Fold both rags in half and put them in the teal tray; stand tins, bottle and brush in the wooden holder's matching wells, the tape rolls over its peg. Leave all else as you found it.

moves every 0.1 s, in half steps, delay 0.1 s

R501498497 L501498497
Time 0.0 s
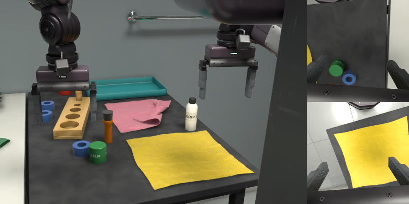C520 R547564447500600500401500483110e582534367 L452576427500600500401500483110e415478370

B500498501
B500494505
R504500499 L504498499 B500488511
B500481517
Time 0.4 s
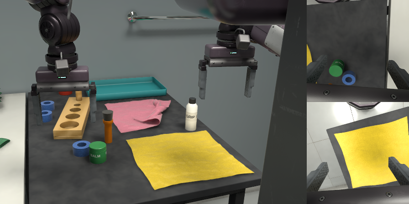C520 R547564447500600500402500481110e584534368 L452576426500600500402500481110e417478369

B500475521
B501469526
B501464531
B501459536
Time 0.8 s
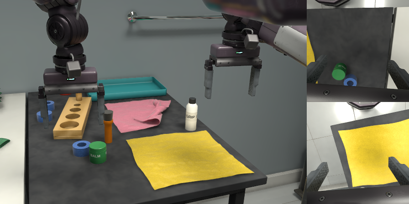C520 R552564450500600500403500474110e594534374 L459576422500600500404500474110e428478362

B501455539
B502450543
B502445547
B502441550
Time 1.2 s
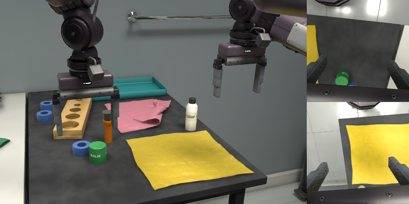C520 R558564455500600500408500461110e610534386 L469576415500600500408500461110e446478351

B503438553
B503436556
B503434558
B503432559
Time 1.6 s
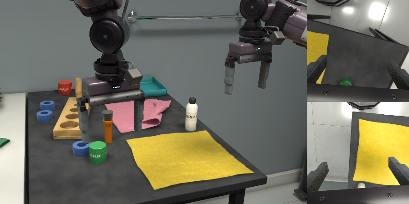C520 R564564462500600500414500448110e623534399 L482576410500600500415500448110e466478344

R502498499 B504430560
B504430561
B503430561
B503430561
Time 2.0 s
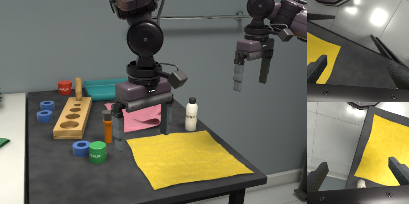C520 R571564474500600500427500431110e643534427 L502576405500600500427500431110e503478337

B503431560
B504432559
B503434557
B503437554
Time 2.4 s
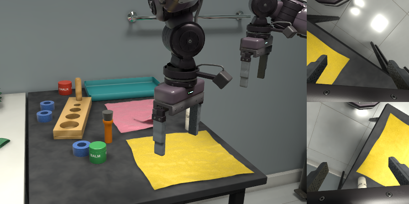C520 R574564483500600500439500421110e652534445 L517576404500600500439500421110e525478337

B503439552
B502443550
B502447546
B501451542
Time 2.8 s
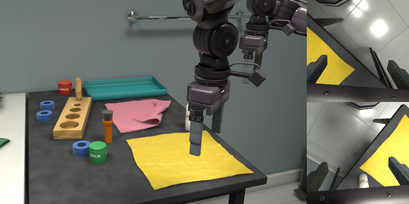C520 R576564494500600500454500411110e660534473 L534576406500600500454500411110e557478342

B501456538
B501461534
B501466529
B501472524
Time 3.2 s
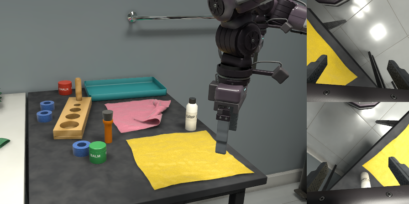C520 R577564501500600500464500407110e662534489 L544576409500600500464500407110e574478348

B500478519
B500484515
B500490509
B500495504
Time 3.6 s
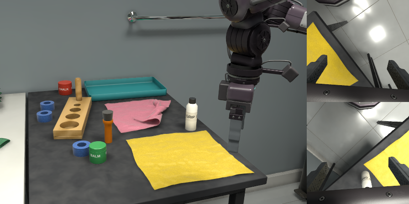C520 R576564504500600500468500405110e663534495 L547576410500600500468500405110e580478350

B503495506
B511488515
B520477526
B527468536
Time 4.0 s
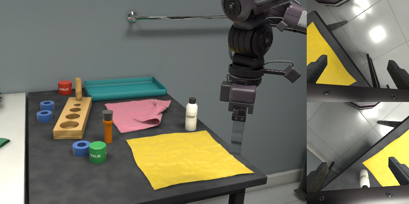C520 R572564504500600501472501404110e658534502 L547576410500600501472501404110e582478353

B533461544
B538457550
B541454555
B542454556
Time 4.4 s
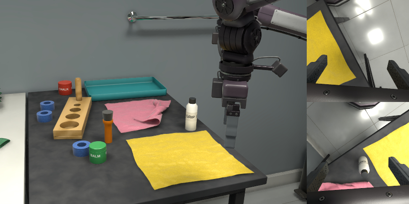C520 R556565513500600500484500401110e645534517 L544575416500600500485500401110e585478361

B540455554
B537458550
B533463545
B527470537
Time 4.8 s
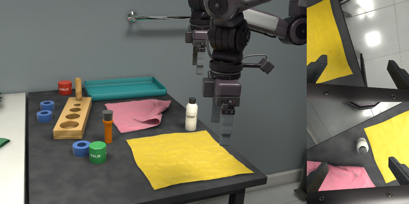C520 R534565517500600500502500400110e618534539 L539576419500600500502500400110e590478374

B520477527
B511486516
hold
hold
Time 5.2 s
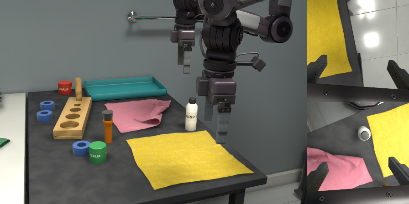C520 R526565517500600500508500400110e609534544 L537576420500600500508500400110e591478378

hold
hold
hold
hold
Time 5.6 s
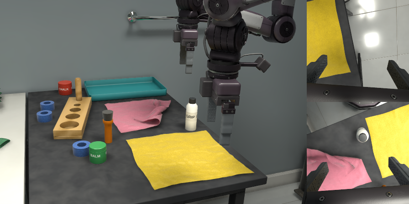C520 R527564516500600500508500400110e609534544 L538576419500600500508500400110e591478378

hold
hold
hold
hold
